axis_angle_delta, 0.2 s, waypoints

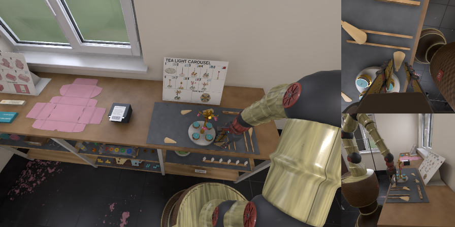R 418 -99 38, 2 14 -99, -100 -8 -3, 35. Base. Camera 48 191 865, 57 1 -82, 2 -100 0

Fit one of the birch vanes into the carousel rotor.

position: -0.2 -1.7 0.8; rotation: -1.00 0.08 0.00 5.5; gripper: 4.9
base: 0.0 0.0 0.0
